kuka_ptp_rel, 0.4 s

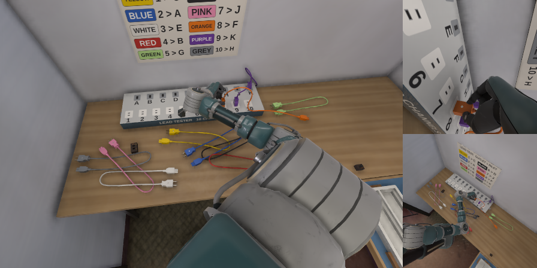R joints 7 42 -12 92 -16 -90 33, 438 -515 77, -41 -59 -70, 79 -61 5, 2, tips 14 35 123, 15 61 125, 7 45 62, -10 43 56, -22 42 51. Torso joints 785. Base. Head -45 57. Camera 99 -51 693, 38 -38 -84, -71 -71 0

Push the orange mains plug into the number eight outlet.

PTP_REL {A1 -0.98, A2 -0.09, A3 0.13, A4 0.76, A5 -0.20, A6 -0.19, A7 0.49}
GRIP(0.0)
